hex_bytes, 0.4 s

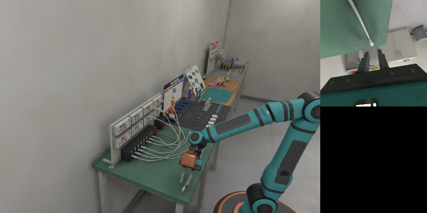R 157 748 812, -32 68 -66, 90 0 -43, 24. Base. Camera 795, 2 39 92, 100 -5 0

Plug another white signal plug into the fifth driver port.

8E17F68C6800800800C82800800800
